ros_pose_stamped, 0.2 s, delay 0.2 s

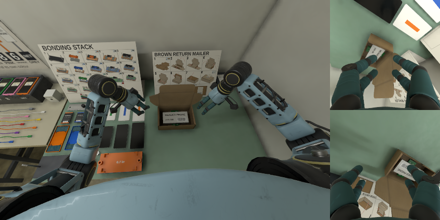R 420 -274 1036, 9 8 -99, -44 90 4, 94, tips 19 -55 131, 19 55 131, -19 55 132, -19 -55 131. L 444 63 1056, 17 -44 -88, 90 43 -4, 33, tips 18 24 132, 19 -24 131, -19 -24 131, -19 24 131. Base. Head -7 59. Camera 121 -9 1538, 51 -6 -86, -12 -99 0
right_pose: {position: {x: 0.4199, y: -0.2739, z: 1.0364}, orientation: {x: -0.223, y: 0.973, z: 0.031, w: 0.054}}
right_gripper: {position: 0.0935}
right_thumb: {thumb_x: 0.0187, thumb_y: -0.0548, thumb_z: 0.1311}
right_index: {index_x: 0.0186, index_y: 0.0549, index_z: 0.1313}
right_middle: {middle_x: -0.0186, middle_y: 0.0550, middle_z: 0.1315}
right_ring: {ring_x: -0.0186, ring_y: -0.0546, ring_z: 0.1312}
left_pose: {position: {x: 0.4439, y: 0.0634, z: 1.0561}, orientation: {x: 0.513, y: 0.824, z: -0.144, w: 0.195}}
left_gripper: {position: 0.0326}
left_thumb: {thumb_x: 0.0183, thumb_y: 0.0245, thumb_z: 0.1316}
left_index: {index_x: 0.0186, index_y: -0.0244, index_z: 0.1314}
left_middle: {middle_x: -0.0186, middle_y: -0.0242, middle_z: 0.1311}
left_ring: {ring_x: -0.0186, ring_y: 0.0241, ring_z: 0.1309}
base: {forward: 0.0000, left: 0.0000, turn_left: 0.000}
head: {pan: -0.119, tilt: 1.030}

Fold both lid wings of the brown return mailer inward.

right_pose: {position: {x: 0.4544, y: -0.2927, z: 1.0289}, orientation: {x: -0.405, y: 0.890, z: 0.120, w: 0.171}}
right_gripper: {position: 0.0701}
right_thumb: {thumb_x: 0.0187, thumb_y: -0.0419, thumb_z: 0.1311}
right_index: {index_x: 0.0186, index_y: 0.0439, index_z: 0.1313}
right_middle: {middle_x: -0.0186, middle_y: 0.0440, middle_z: 0.1315}
right_ring: {ring_x: -0.0186, ring_y: -0.0426, ring_z: 0.1312}
left_pose: {position: {x: 0.4810, y: 0.0181, z: 1.0991}, orientation: {x: 0.622, y: 0.741, z: -0.178, w: 0.179}}
left_gripper: {position: 0.0218}
left_thumb: {thumb_x: 0.0183, thumb_y: 0.0212, thumb_z: 0.1316}
left_index: {index_x: 0.0186, index_y: -0.0203, index_z: 0.1314}
left_middle: {middle_x: -0.0186, middle_y: -0.0212, middle_z: 0.1311}
left_ring: {ring_x: -0.0186, ring_y: 0.0210, ring_z: 0.1309}
base: {forward: -0.0001, left: 0.0000, turn_left: 0.000}
